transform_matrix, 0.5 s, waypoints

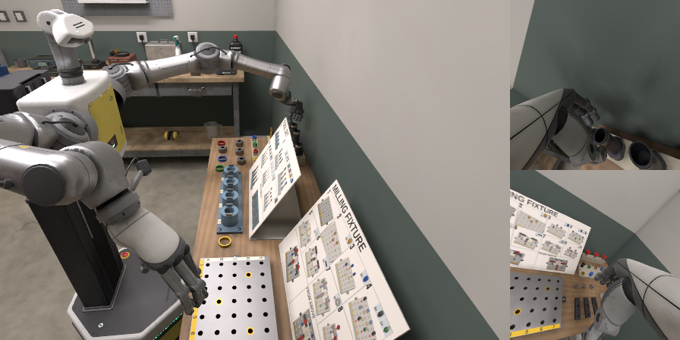R 412 -618 294, 0 0 -100, 81 -59 0, 104, tips 9 -10 133, 25 112 135, 7 113 135, -11 113 131. L 849 354 153, 7 7 -99, -70 -71 -10, 47, tips 13 -19 134, 25 -82 135, 6 -82 135, -11 -82 132. Base. Camera 524 -953 735, 8 83 -55, 100 -10 0
right matrix: 0.590 0.807 -0.001 0.412 0.807 -0.590 0.001 -0.618 0.000 -0.001 -1.000 0.294; gripper: 0.104; thumb: 0.009 -0.010 0.133; index: 0.025 0.112 0.135; middle: 0.007 0.113 0.135; ring: -0.011 0.113 0.131
left matrix: 0.714 -0.696 0.072 0.849 -0.700 -0.711 0.070 0.354 0.002 -0.100 -0.995 0.153; gripper: 0.047; thumb: 0.013 -0.019 0.134; index: 0.025 -0.082 0.135; middle: 0.006 -0.082 0.135; ring: -0.011 -0.082 0.132
base: 0.000 0.000 0.000

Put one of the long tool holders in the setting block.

right matrix: 0.590 0.807 -0.001 0.413 0.807 -0.590 0.001 -0.618 0.000 -0.002 -1.000 0.294
left matrix: 0.719 -0.691 0.069 0.848 -0.695 -0.716 0.071 0.355 0.000 -0.099 -0.995 0.117; gripper: 0.010; thumb: 0.016 -0.036 0.134; index: 0.025 -0.071 0.136; middle: 0.006 -0.070 0.136; ring: -0.011 -0.068 0.131
